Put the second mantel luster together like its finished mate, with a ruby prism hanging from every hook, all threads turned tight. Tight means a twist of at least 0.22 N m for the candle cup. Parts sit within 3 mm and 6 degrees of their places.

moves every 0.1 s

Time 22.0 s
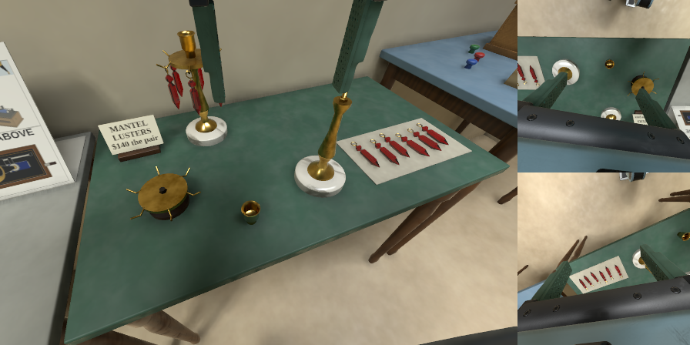C548 R590516289500600501401500485110e627483224 L508527300500600500401500484110e439496275

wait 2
R500501500 L500501500
Re502496500 Le499497501
Re503494500 Le498495501
Re503492500 Le498494501
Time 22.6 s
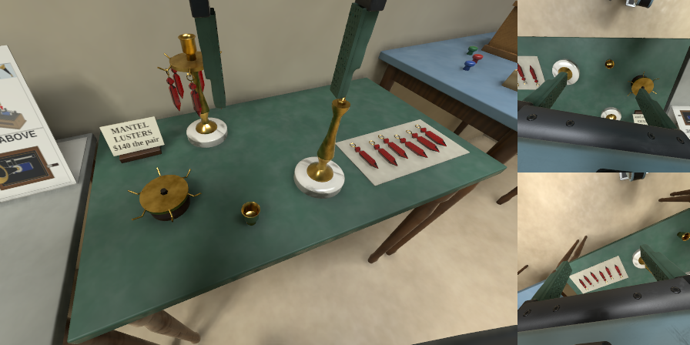C548 R589519289500600501401500485110e628484225 L508529301500600500401500484110e438497275

Re503492500 Le497494501
Re504491500 Le497492501
Re505490500 Le497492501
R500501500e505488500 L500501500e497491501
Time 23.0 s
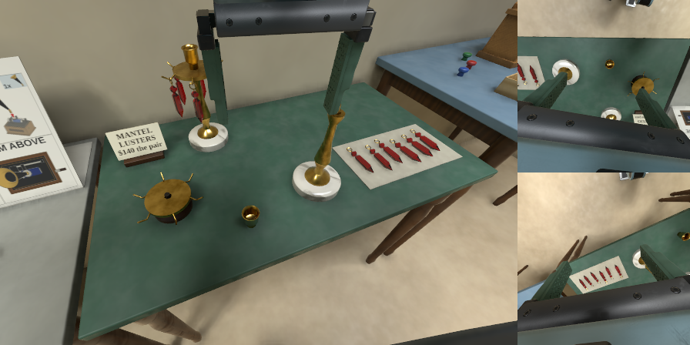C548 R589525291500600500401500485110e629486226 L508535303500600500401500484110e437500277

Re505487500 Le497490501
Re505486501 Le497489501
Re505486501 Le497489501
Re505486501 L500501500e497489501
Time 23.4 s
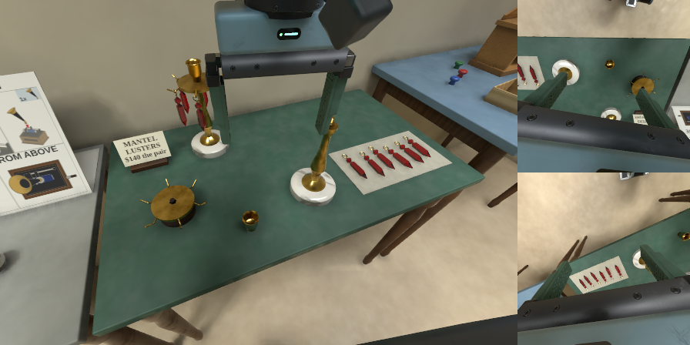C548 R589534293500600500401500485110e631489229 L507544305500600500401500484110e435504280

Re504486501 Le498489501
Re504486502 Le498489500
Re504486502 Le498489500
Re504485502 Le499489500
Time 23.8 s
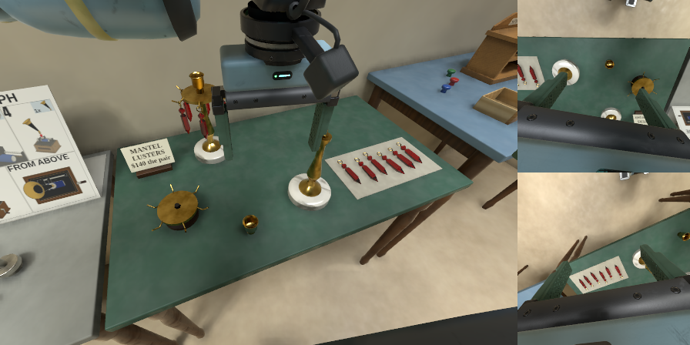C548 R589542296500600500401500485110e633490232 L507552307500600500401500484110e434507282

R500500500e504484502 Le499488500
Re503483502 Le499487499
Re503483502 Le499487498
Re503484503 L500500500e500488498
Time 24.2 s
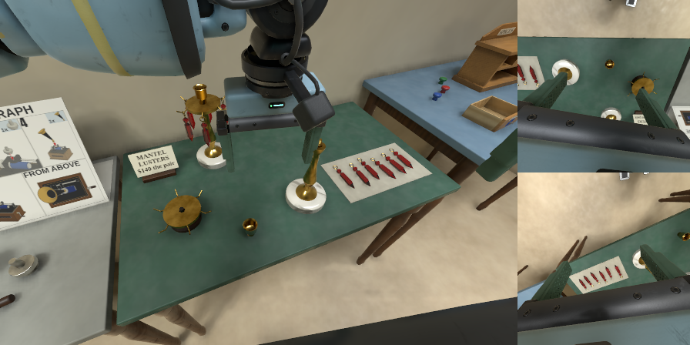C548 R588552299500600500401500485110e633493236 L506562310500600500401500484110e433511285

R500499500e502486502 L500499500e500490498
Re501490501 Le500492498
R500499500e501493501 Le500494499
Re501494500 L500498500
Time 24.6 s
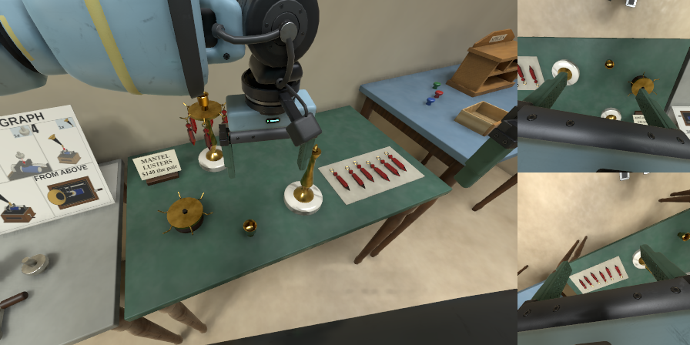C548 R588559302500600500401500485110e633495240 L506570314500600500401500484110e432515288

R500498500 L500498500
hold
hold
hold
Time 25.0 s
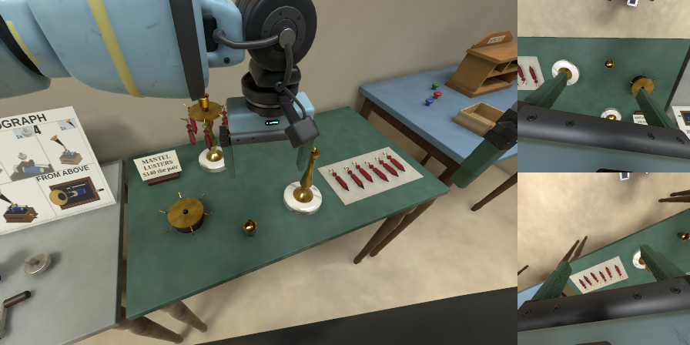C548 R587560303500600500401500485110e633495241 L506571314500600500401500484110e432516288

hold
hold
B500501502
B499506509
R499500500 B496514521
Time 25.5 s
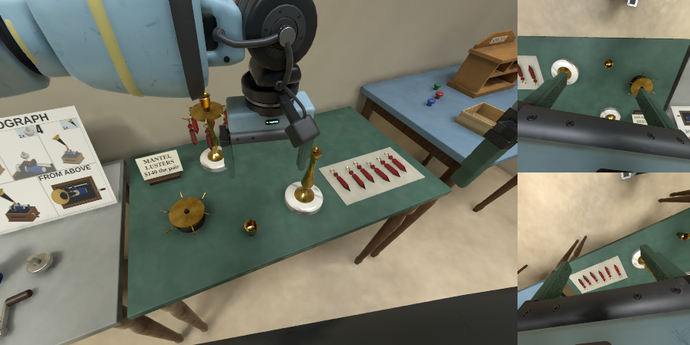C548 R587560303500600500401500485110e632495241 L506571314500600500401500484110e431515288

B494521533
B493526542
B492529545
B492528544
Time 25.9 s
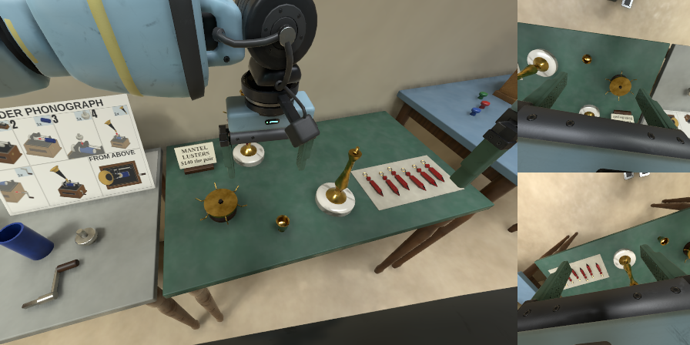C548 R587560303500600500401500485110e634495241 L506570314500600500401500484110e433515288

B494524538
B496518529
B498510516
hold
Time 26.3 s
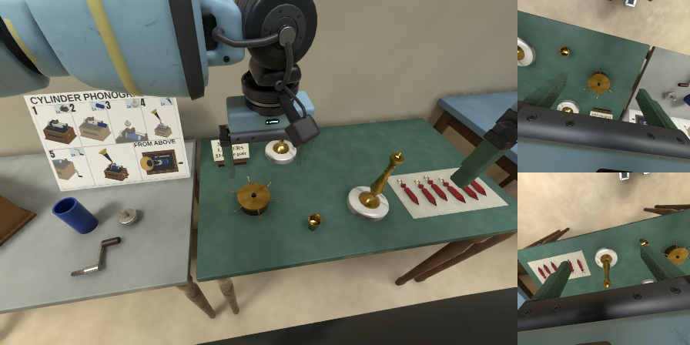C548 R588560303500600500401500485110e634495241 L506570314501600500401501484110e433515289

hold
hold
hold
hold
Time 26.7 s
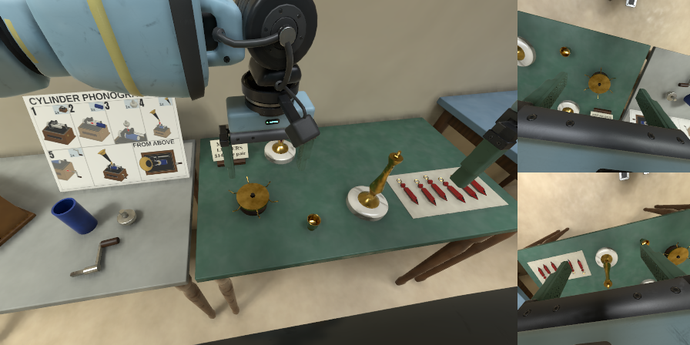C548 R587560303500600500401500485110e633495241 L506570314500600500401500484110e432515288

hold
hold
hold
hold
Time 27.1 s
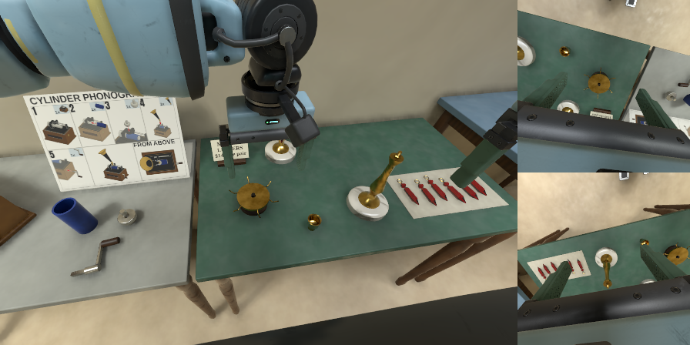C548 R587560303500600500401500485110e633495241 L506570314500600500401500484110e432515288

R498500500500501501500
R496500500500504503500
R495501501501506506500
R492501501501508508500e504505495
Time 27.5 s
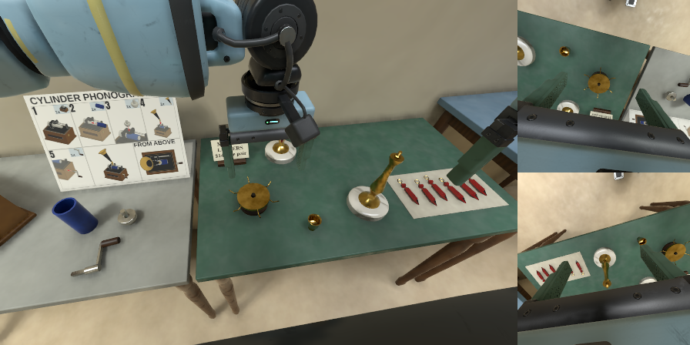C548 R586560303497600501401497489110e635497240 L506570314500600500401500484110e432515288

R489500501501511510500e503504495
R487499502500513512500e506507494
R485498503500516515500e507510494
R482497505499518517500e508512494
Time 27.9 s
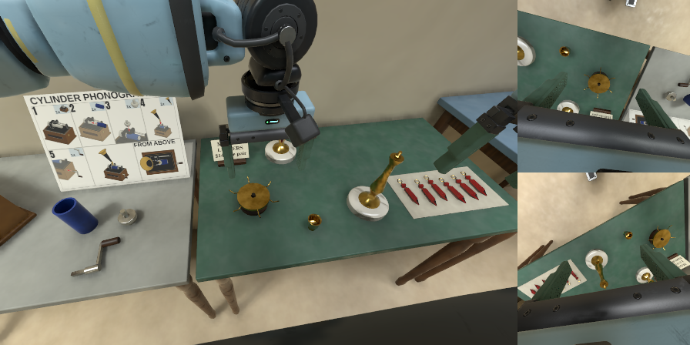C548 R580560304477597504403477510110e637500238 L506570314500600500401500484110e432515288

R480494506498520519500e508513494
R479491507497522522500e509515493
R478487509496524524500e510517493
R478484511493525526500
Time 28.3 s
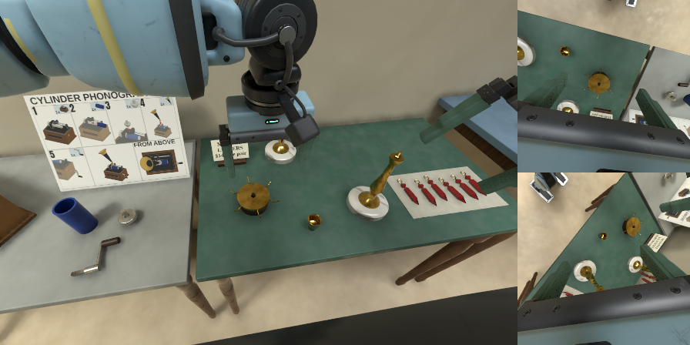C548 R573557307454588511420453537110e641506235 L506570314500600500401500484110e432515288

R478482513491526528500
R479478516488526530500
R481474517485526532500e509523498
R485471519483526534500e509527499 L500500500
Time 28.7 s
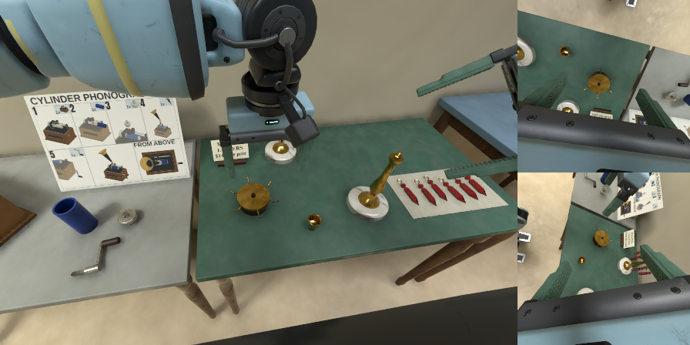C548 R562546314424560525475437573110e644515234 L506570314500600500401500484110e432515288

R488469521480526536500e508526501
R492468524476524538500e508525503
R496469525474522539500e506525506
R500471527471520540500e505524507
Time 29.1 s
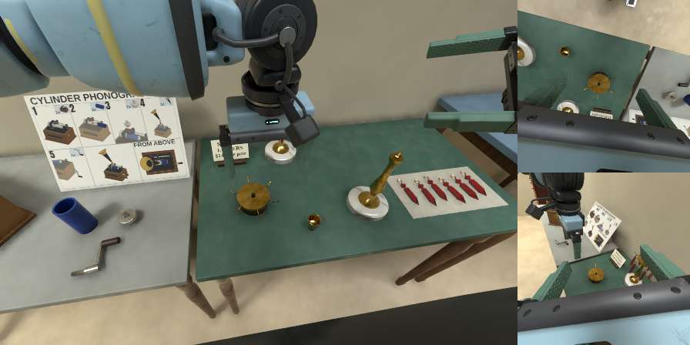C548 R559535323413528540529464589110e647526236 L506570314500600500401500484110e432515288

R503473528469518541500e504523509
R505478530467516542500e502523514
R507483531465514542500e502522514
R507490531464512542500e500520517
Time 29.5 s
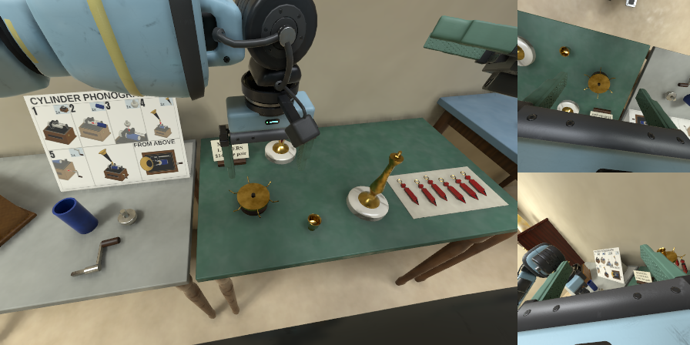C548 R561523337420494560552544573110e648536241 L506570314500600500401500484110e432515288

R506496531463510542500
R504503530463509540500
R501510528462508539500
R498516526462507537500e495511524
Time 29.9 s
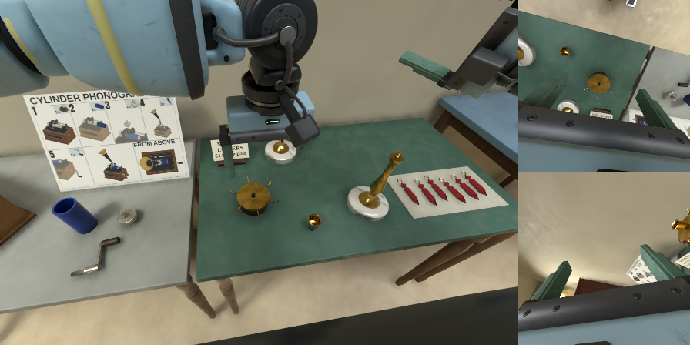C548 R563525350436489576513596526110e647542250 L506570314500600500401500484110e432515288

R495521523462507535500e494507524
R492525519462508533500e494503523
R489530515462509530500e493500523
R487532510464509527500e491497523
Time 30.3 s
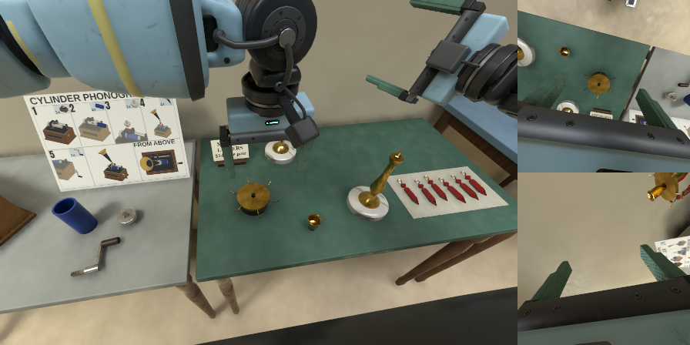C548 R559536359448506585463588471110e644544260 L506571314500600500401500484110e432515288

R486533506465510524500e491495522
R487535501466512521500e489494522
R488535497468513518500e491493519
R490533494470513515500e490490518
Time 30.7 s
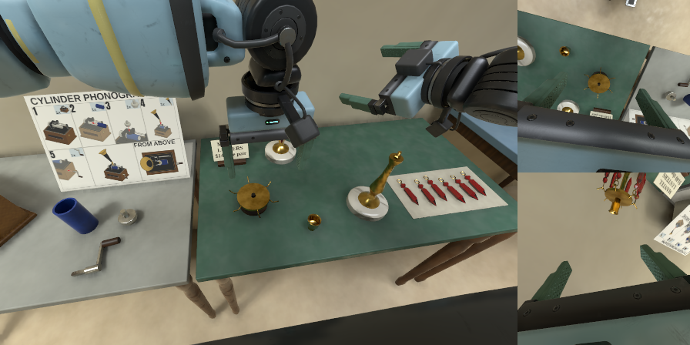C548 R554549360456530584434553447110e640542269 L506571315500600500401500484110e432515288

R492532491471514512500e490488517
R495528488473515510500e490487515
R497526486476516507500e492488513
R500524485479516504500e492489512
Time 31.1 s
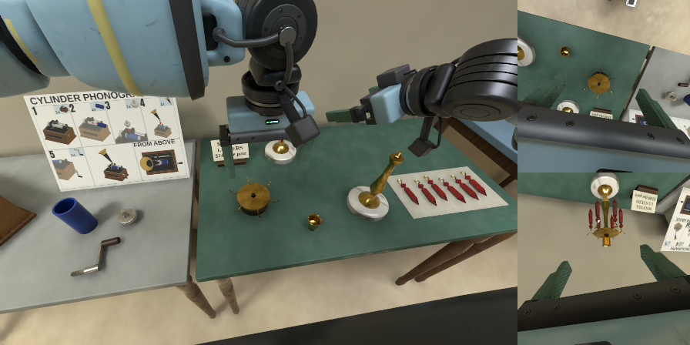C548 R551564354468560573414514451110e635536276 L506570314500600500401500484110e432515288

R502520484481515503500e492488510
R504517484483515502500e492485509
R505514485485514500500e492488509
R506512487487513499500e494490507
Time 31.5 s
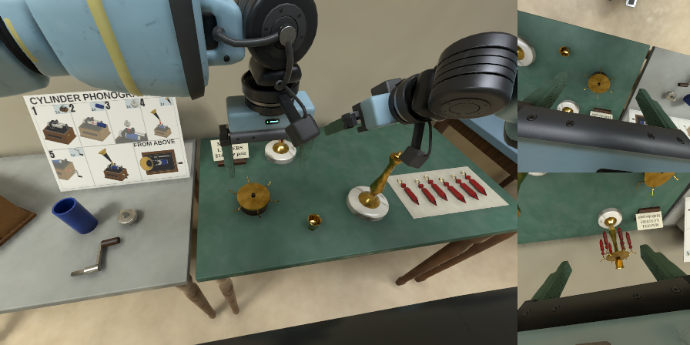C548 R552571347481577561405501470110e632531280 L506570314500600500401500484110e432515288

R506510488490512499500e494489505 Le500498499
R506508489492510499500e495490503 Le500499499
R506507490493508499500e496492502
R505504492494507498500 Le501502501
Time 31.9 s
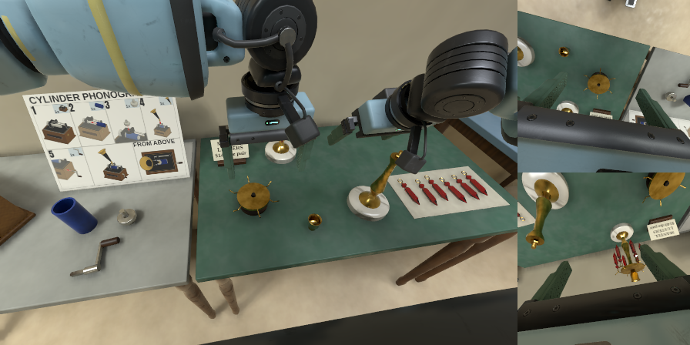C548 R555575342492585552401499486110e630527281 L506571314500600499401500484110e433515288

R503499495497505499500
R502504497497503499500
hold
hold
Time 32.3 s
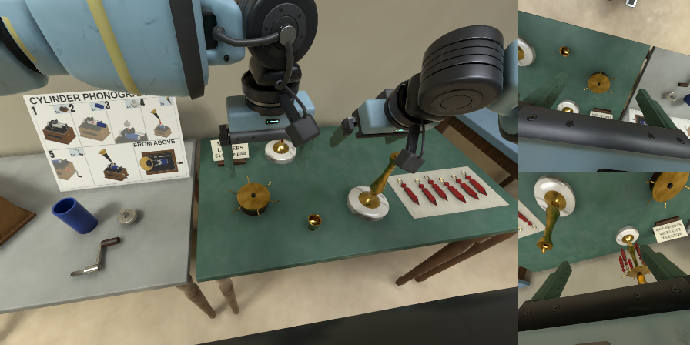C548 R556576341496587550400500491110e629526282 L506570314500600500401500484110e433515288

R500501500 L499500500
R497503500499500500500 L495500499
R491507501498499500500 L489500497
R482514502496499500500 L478500495
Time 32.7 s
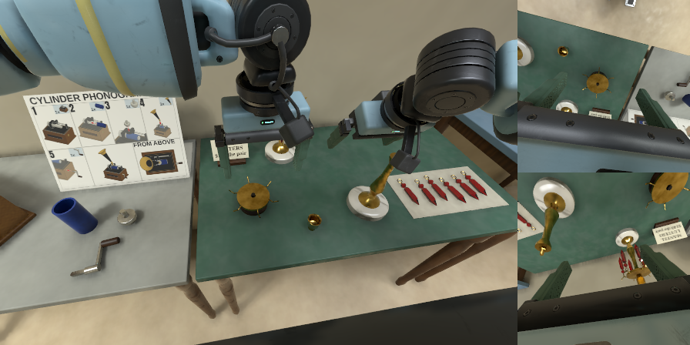C548 R554577341495587548400500491110e627526284 L503570314500600500401500484110e430515288

R475522503494498499500e479498522 L468499494
R468528504492497499500e469498528 L459499492
R463531504491497499500 L453499490
R461533504490497499500 L450499490
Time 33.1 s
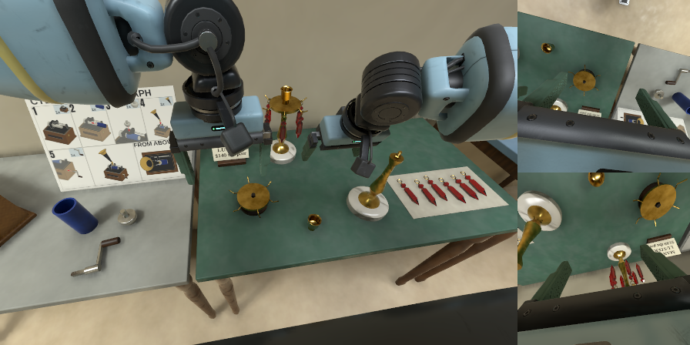C548 R543587342495592539401500488110e615526295 L489570311500600500401500484110e413515284

R461533504490497499500 L450498490
R461533504490496499500 L451498489e458502477
R461533504490496498500e457513523 L451499489e458503474
R462532504491497498500e455514520 L451498490e460505472
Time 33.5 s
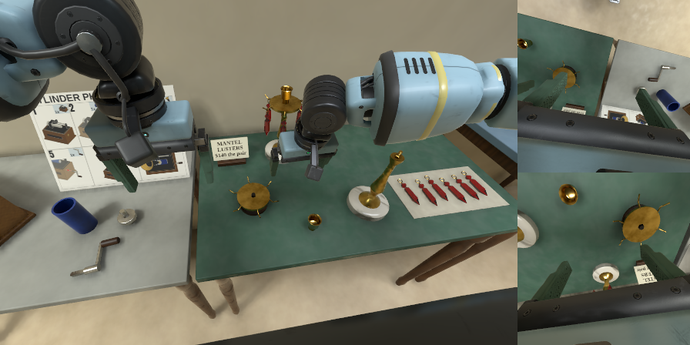C548 R526602344496597524402500482110e597532306 L467569306500600500401500484110e394516273

R462531505491497498500e455518516 L450498490e463506469
R462533504491497498500e453524514 L450499490
R462531505491497499500e454523510 L451499490
R467529504492497499500e457522506 L451499489
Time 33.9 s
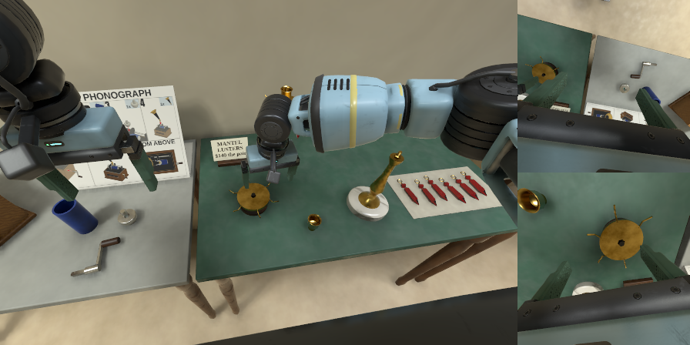C548 R509616346498599510402501478110e576541313 L445569302500600500401500484110e378520259

R472523504494497499500 L451498490
R481515502496498499500 L451498490
R489510501497499499500 L451499489
R495504501 L451498490
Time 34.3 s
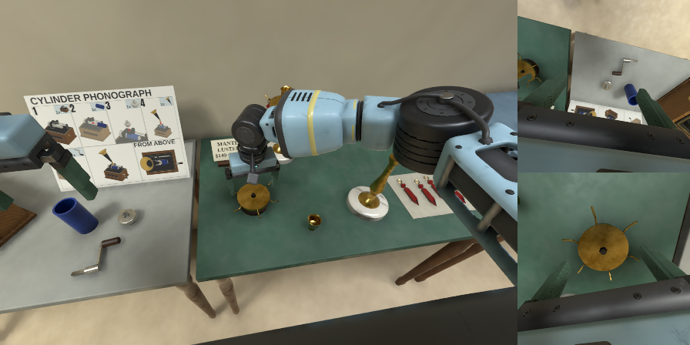C548 R498626347500600501403500474110e564548313 L423568297500600500401500484110e366526242

L451499490
L451499490
L452499490
L457499491
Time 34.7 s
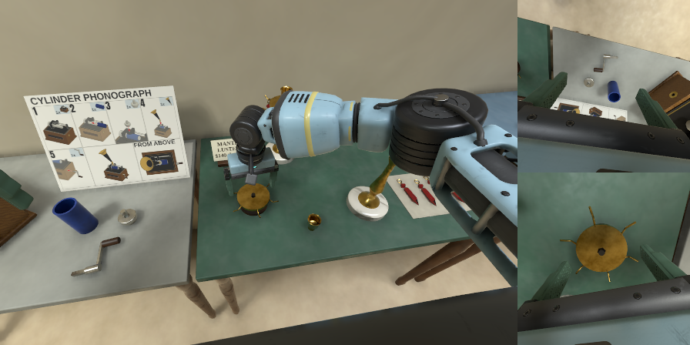C548 R498626347500600500403500474110e563549313 L399568292501600500401501484110e361532227

L464499493
L475499495
L485499497
L494500499
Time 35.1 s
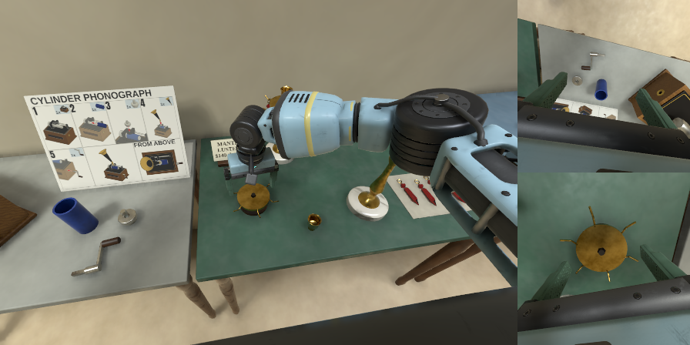C548 R498626347500600500403500474110e563549313 L387567290500600500401500484110e359535221

hold
hold
hold
R501506502
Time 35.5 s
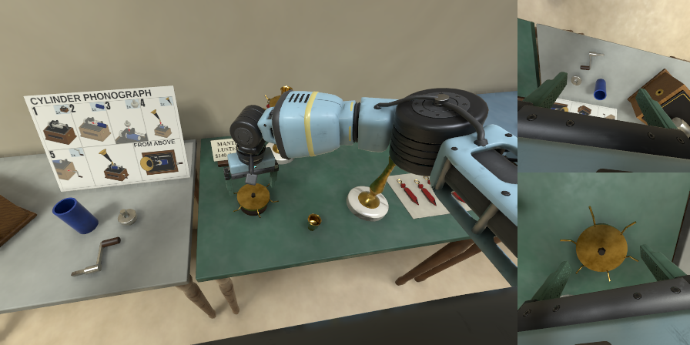C548 R498627347500600500403500474110e563549313 L387567290500600500401500484110e359535221

R501512503
R502519504
R502523504500500499500
R501523503
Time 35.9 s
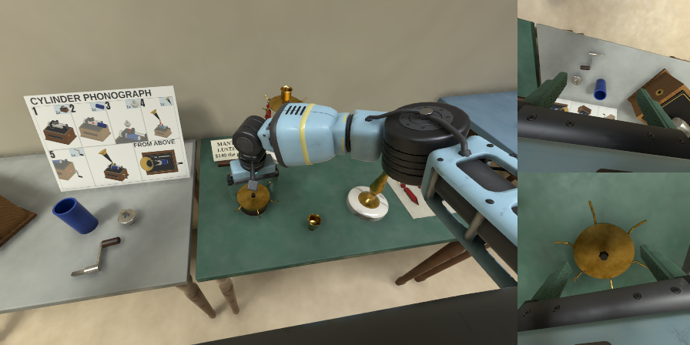C548 R498635349501600500403501474110e561553313 L387567290500600500401500484110e359535220

R500520501
R500514500
R500509500
hold
